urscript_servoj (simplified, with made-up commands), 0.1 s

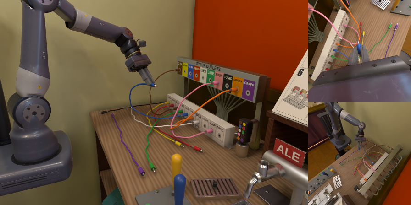R joints -18 18 89 -40 67 89, 513 12 1120, 34 -51 -79, -83 -56 1, 13. Torso joints 518. Base. Camera 164 -813 1335, 38 86 -32, 91 -41 0
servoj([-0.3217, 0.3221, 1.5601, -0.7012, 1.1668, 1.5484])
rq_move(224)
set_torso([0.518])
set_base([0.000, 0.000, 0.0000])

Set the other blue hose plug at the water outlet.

servoj([-0.3566, 0.3585, 1.4521, -0.6559, 1.0839, 1.3202])
rq_move(255)
